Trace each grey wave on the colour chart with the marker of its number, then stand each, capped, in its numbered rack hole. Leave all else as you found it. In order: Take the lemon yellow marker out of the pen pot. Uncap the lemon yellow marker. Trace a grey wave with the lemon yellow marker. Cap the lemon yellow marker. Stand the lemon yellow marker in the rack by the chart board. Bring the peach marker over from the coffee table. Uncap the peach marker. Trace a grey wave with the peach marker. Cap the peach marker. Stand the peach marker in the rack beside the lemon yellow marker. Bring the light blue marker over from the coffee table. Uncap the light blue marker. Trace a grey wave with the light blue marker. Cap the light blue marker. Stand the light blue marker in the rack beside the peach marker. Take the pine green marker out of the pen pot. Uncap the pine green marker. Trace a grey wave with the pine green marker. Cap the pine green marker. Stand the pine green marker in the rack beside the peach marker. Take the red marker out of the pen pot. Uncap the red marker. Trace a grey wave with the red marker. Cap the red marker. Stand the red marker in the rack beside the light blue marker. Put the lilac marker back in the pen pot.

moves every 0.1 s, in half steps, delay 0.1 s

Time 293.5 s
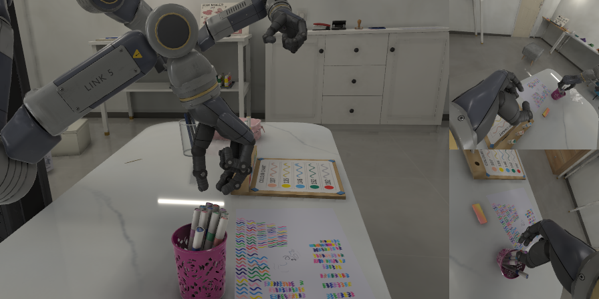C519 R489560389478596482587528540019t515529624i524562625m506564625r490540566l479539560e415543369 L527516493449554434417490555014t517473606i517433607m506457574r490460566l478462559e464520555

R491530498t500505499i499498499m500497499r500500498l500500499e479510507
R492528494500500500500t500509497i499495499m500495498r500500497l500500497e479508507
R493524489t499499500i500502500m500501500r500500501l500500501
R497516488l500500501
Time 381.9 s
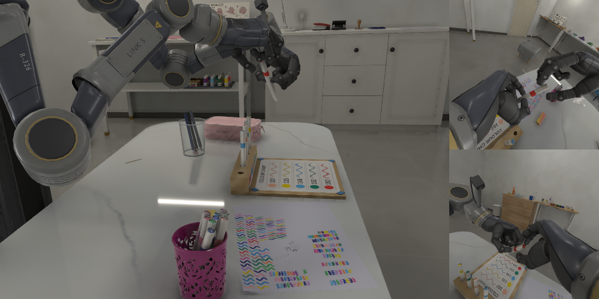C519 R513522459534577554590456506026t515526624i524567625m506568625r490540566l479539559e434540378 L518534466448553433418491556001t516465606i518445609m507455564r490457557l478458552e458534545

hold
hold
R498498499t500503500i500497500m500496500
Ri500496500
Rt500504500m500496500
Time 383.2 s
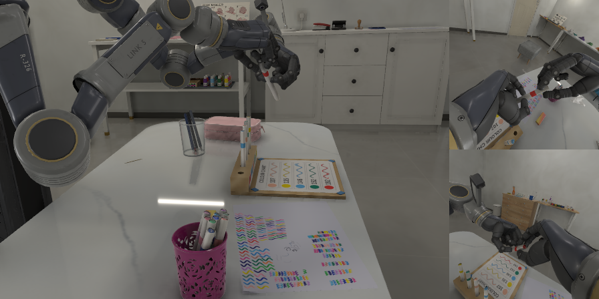C519 R514523460534577554590456506008t515534624i524557625m506556625r490540566l479539559e434540378 L518534466448554433418491556001t516466607i518445609m507455564r490457557l478458552e458534545

Rt500499500i500495500m500501500
Rt500503499i499499499m500497499
Rt500507498i499498499m499494498r500500498l500501498
Ri499498498m499495498r500500497l500500497
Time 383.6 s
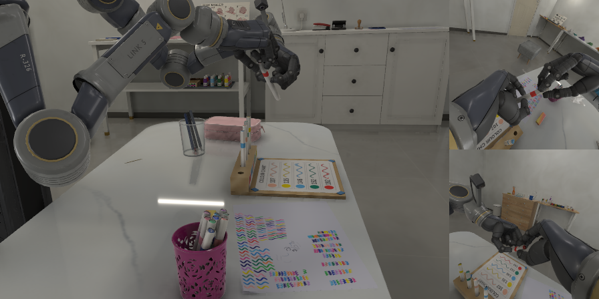C519 R514523460534577554590456506006t515534624i524553626m507555626r490540566l479539559e434540378 L518534466448554433418491556001t515466607i518445609m507455564r490457557l478458552e458534545

Rt501508498i499496498r500500497
Rm500496498r500500497l501500497
Rr500500497
Ri499497499m500495498r500500497l501501498
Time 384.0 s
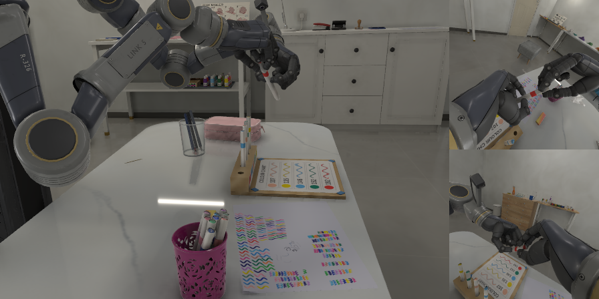C519 R514523460534577554590456506003t515535624i524553625m506554625r490540562l479539556e434540378 L518534466448553433418491556001t516466607i518445609m507455564r490457557l478458552e458534545

Rr500500497l500500498
Rt500508498l500500498
Ri499496499r500501497l500500498 Lt501496498i501504497
Rl500501498 Lt500499499i500501499
Rt500509497 Lt500501500i500499500
Rm500494497r499501499l500501499 Lt500502500i500498500
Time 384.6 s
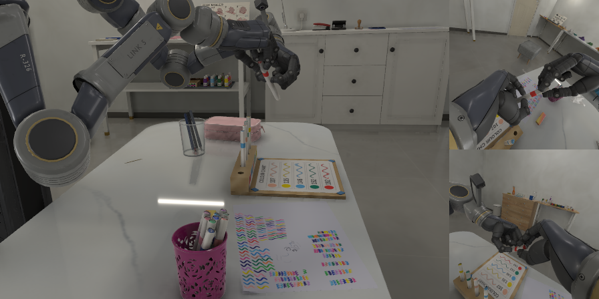C519 R514523460534577554590456506003t515535624i523553625m506554626r491541558l479540552e434540378 L518534466448554433418491556001t515466606i518444609m507455564r490457557l478458552e458534545

Rl500501499 Lt500504501i500497500
Rr499501499 Lt500505500i499496500
Rr500501499 Lt500509501i498490499m500501505r500501502l500500502
Rt500509497r500502499 Lt501505501i499492499m500500506r500502506l501502505
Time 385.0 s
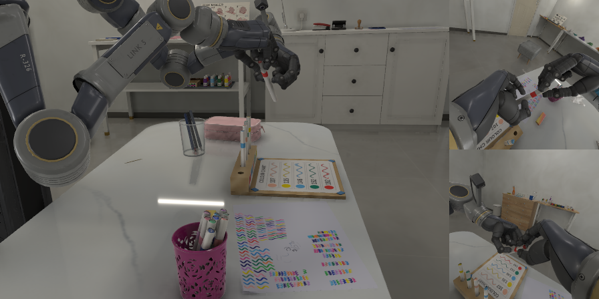C519 R514523460534577554590456506003t515536624i523553625m507554625r490542557l478541551e434540378 L518534466448553433418491556007t515470607i518441609m507455564r490457557l478458552e458534545

Ri499495498 Lt502501500m500500506l500501504
Rt500510497m499493497 Lm500500505
L500498500t501499499m500501504r500500502l500500502
L503494505m500501503r500500502
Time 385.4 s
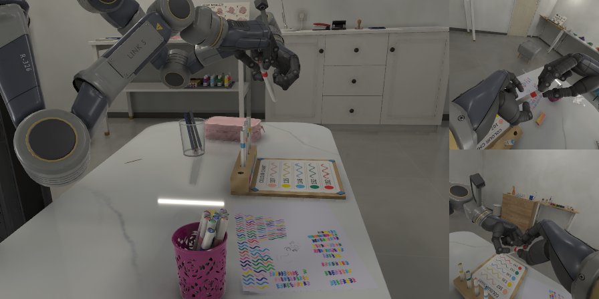C519 R514523460534577554590456506003t515536624i524553625m507554625r490543556l478541551e434540378 L518534466448553433418491556014t517474607i517433608m507456571r490459562l478460556e458534545

L509488512r500500502
R498500501 L516480523r500500502l501500501
R499504502497500503500 L521474532r500500502
R498518507488498511500 L521476540
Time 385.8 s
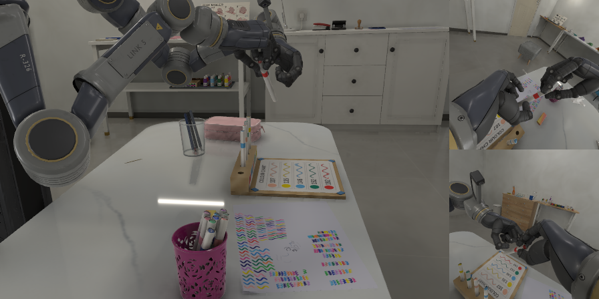C519 R514523460534577554590456506003t515536624i524553625m506553625r490543556l478541551e434540378 L520533468448554433418491556014t517473607i517433608m507457574r490460564l478460558e459532546

R499530511478496518500 L518484545l500501501
R498542515467496525500e564454500 L511490543
R497554519462496528500e573446512 L507496535
R495558522458498528500e571448527 L502498522
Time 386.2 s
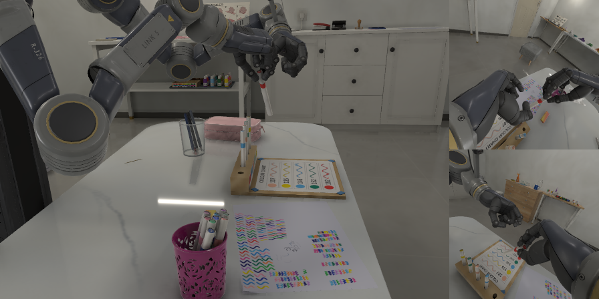C519 R513530462522588541594470514003t515536624i524553625m506553625r490543556l478541551e443534378 L525528478449554433418491556014t517473607i517433608m507457574r490460566l479461559e461529549

R493558520457500526500e564454541 L500498506
R489558520460502521500e551464547
R482556519465504515500i499497499
R469546516475502508500
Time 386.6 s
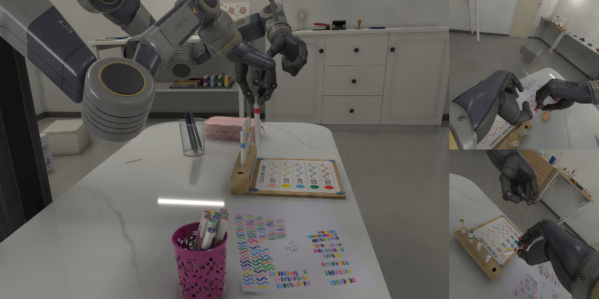C519 R511544465503599511598495520003t515536624i524553625m506553625r490543556l478541551e457524386 L526528481449553433418491556014t517473607i517433608m507457574r490460566l478461559e461529550

R461534510489502505500
R464522505
R474514503500500500500
R486506502
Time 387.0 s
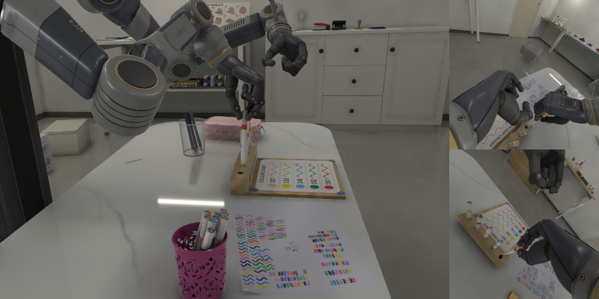C519 R504552468499600499598501518003t515536624i523553625m506553626r490543556l478541551e458525391 L526528481448553433418491556014t517473607i517433608m507457574r490460566l478461559e461529550

hold
hold
hold
hold
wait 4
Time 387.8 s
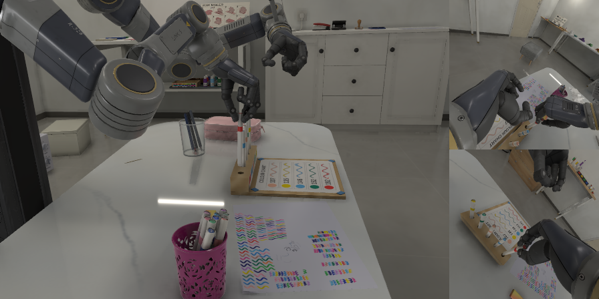C519 R503553468499600499598501518003t515536624i523553625m506553626r490543556l478541551e457526391 L526528481448553433418491556014t517473607i517433608m507457574r490460566l478461559e461529549

L497498497
hold
Rt499510497m500493496
hold
hold
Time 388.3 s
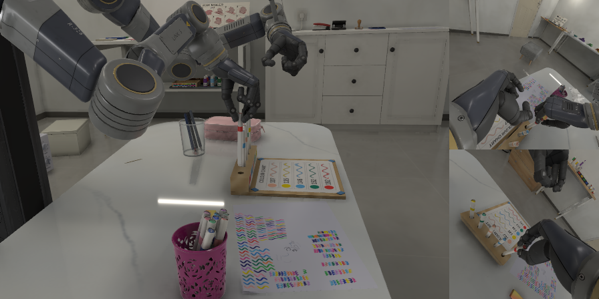C519 R503553468499600499598501518003t515536624i523553625m507553625r490543556l478541551e457526391 L525528481448553433418491556014t517473607i517433608m507457574r490460566l478461559e461529549

hold
R498504499498500499500
R496510499497500497500
R496514499497500497500
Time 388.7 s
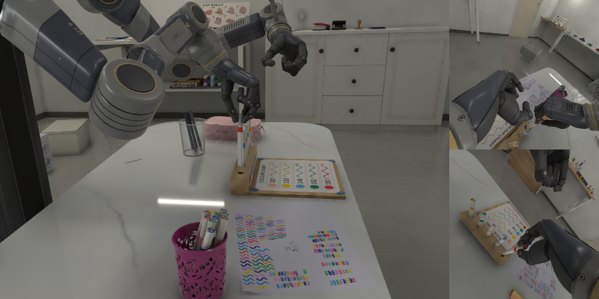C519 R502554468499600498598501518003t515536624i523553625m507554625r490543556l478541551e457526391 L525528481448553433418491556014t517473607i517433608m507457574r490460566l478461559e461529549

R496512499
hold
R498500499499500498500
hold
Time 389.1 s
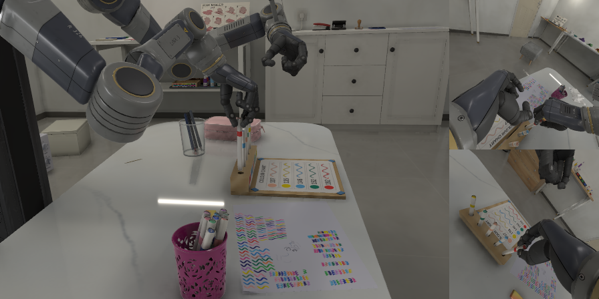C519 R502556468501600497598500518003t515536624i523553625m507554625r490543556l478541551e456527391 L525528481448553433418491556014t517473607i517433608m507457574r490460566l478461559e461529549

hold
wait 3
R498500499498500501500
hold
R498500499498500501500
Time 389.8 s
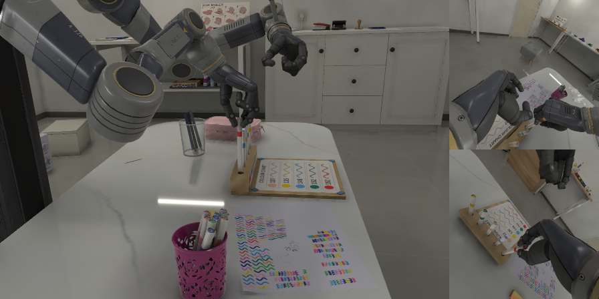C519 R502556468501600496598500518003t515536624i523553625m507554625r490543556l478541551e456527391 L525528481448553433418491556014t517473607i517433608m507457574r490460566l478461559e461529549

R499500498498500501500
R499502498
R498506499
R498508499
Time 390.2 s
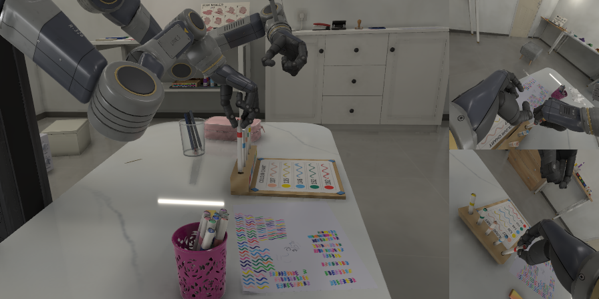C519 R502556468501600495598500518003t515536624i523553625m507554625r490543556l478541551e457527392 L525528481448553433418491556014t517473607i517433608m507457574r490460566l478461559e461529549

R499508498
R499506498e501496498
R498504499
L498500499
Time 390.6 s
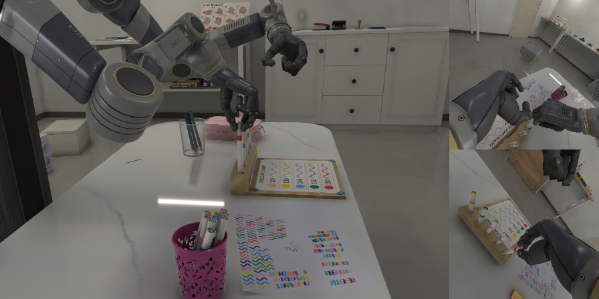C519 R502558468501600495598500518003t515536624i523553625m507554625r490543556l478541551e456527391 L525528481448553433418491556014t517473607i517433608m507457574r490460566l478461559e461529549

hold
hold
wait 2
R498504501
R498510501498500499500
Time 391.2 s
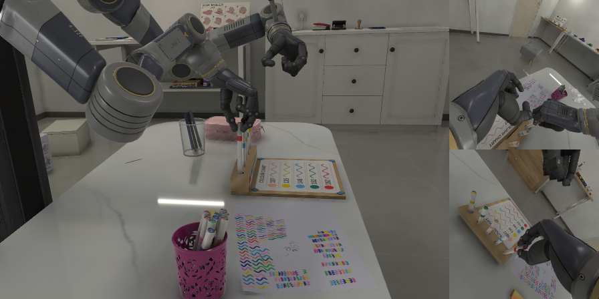C519 R502559468501600495598500518003t515536624i523553625m507554625r490543556l478541551e456527391 L525528481448553433418491556014t517473607i517433608m507457574r490460566l478461559e461529549

R498516499
R498520499
R499522498
R499522498
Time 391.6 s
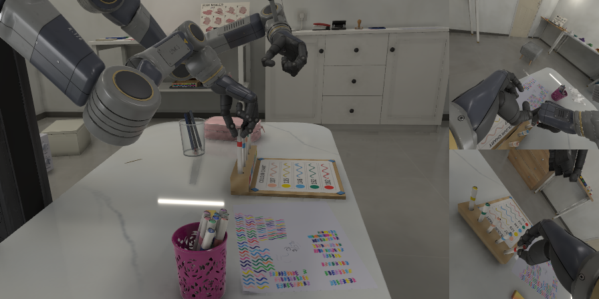C519 R502563468501600494598500518003t515536624i523553625m507554625r490543556l478541551e455528391 L525528481448553433418491556014t517473607i517433608m507457574r490460566l478461559e461529549

R498518501
R498512501
hold
R498500499
